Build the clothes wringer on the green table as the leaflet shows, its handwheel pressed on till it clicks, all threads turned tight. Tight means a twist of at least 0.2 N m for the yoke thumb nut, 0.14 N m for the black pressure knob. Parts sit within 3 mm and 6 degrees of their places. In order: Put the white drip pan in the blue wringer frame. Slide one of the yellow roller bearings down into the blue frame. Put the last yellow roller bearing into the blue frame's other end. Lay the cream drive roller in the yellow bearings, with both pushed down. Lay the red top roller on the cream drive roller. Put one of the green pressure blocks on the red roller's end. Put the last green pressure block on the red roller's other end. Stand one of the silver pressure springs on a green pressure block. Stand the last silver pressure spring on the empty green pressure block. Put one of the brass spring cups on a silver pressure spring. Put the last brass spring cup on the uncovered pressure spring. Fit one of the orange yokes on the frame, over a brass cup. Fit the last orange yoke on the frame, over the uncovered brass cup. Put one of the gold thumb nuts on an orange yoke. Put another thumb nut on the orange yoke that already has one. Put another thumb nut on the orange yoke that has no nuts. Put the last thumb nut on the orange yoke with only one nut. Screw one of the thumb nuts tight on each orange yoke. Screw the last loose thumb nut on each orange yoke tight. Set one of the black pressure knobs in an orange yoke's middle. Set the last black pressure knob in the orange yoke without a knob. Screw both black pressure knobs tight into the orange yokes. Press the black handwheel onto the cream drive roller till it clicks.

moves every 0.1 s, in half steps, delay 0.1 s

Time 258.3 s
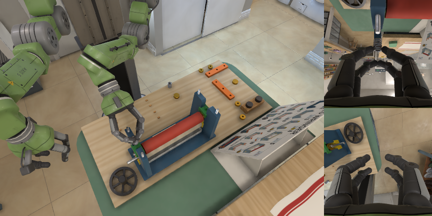C557 R418635298500600500406500466033t518475647i518524646m482524647r482476646e404591372 L475637312541562433585499552016t519515647i518483646m482493643r482506643e469628423

L502518504
L502518504499500498500
L499516503
L499516503
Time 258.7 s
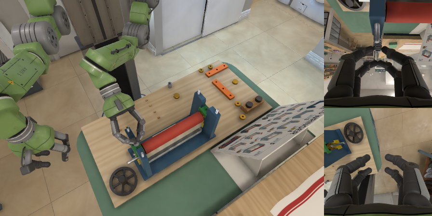C557 R419635298500600500406500466033t518475647i518524646m482524647r482476646e404591372 L475641312542561433585499552016t519515647i518483646m482493643r482506643e469629424

L499516503
L500518504499500498500
L500518504
L501518502
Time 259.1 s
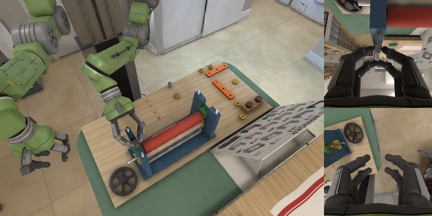C557 R418635298500600500406500466033t518475647i518524646m482524647r482476646e404591372 L474645312542561433585498552016t519515647i518483646m482493643r482506643e469630425

L501516502
L502516504
L500514504
L500510504
